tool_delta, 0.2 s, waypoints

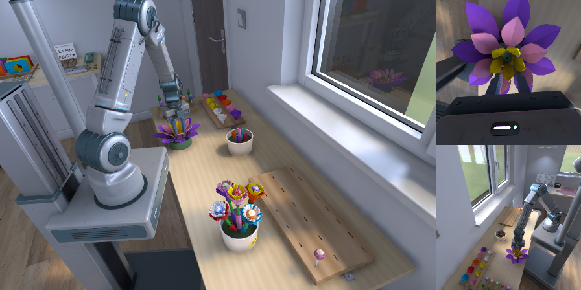R -227 638 1012, 1 100 -1, 82 0 58, 32. Base. Camera 704, -5 59 81, 100 9 0

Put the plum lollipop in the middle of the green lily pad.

R500500487500500500500 B500500500
